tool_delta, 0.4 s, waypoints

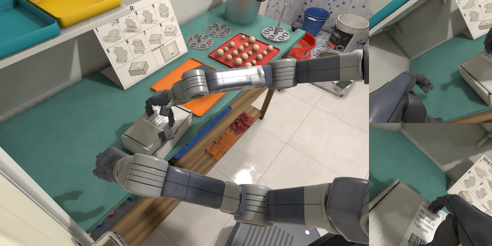R -72 634 560, -3 100 2, -82 -4 57, 75, tips 15 2 124, 24 91 126, 6 92 125, -10 40 66, -21 39 59. L -156 572 317, -4 98 20, 84 14 -53, 62, tips 15 -8 125, 24 -85 126, 6 -86 126, -10 -41 66, -21 -39 60. Base. Camera 1544, 1 76 65, 100 -2 0

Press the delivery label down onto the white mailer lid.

R524500503500500500499t500500500i500500500m500500500r500500499l500500500 L500500499500500500501t500501500i500500500m500501500r500500500l501501499 B500500500
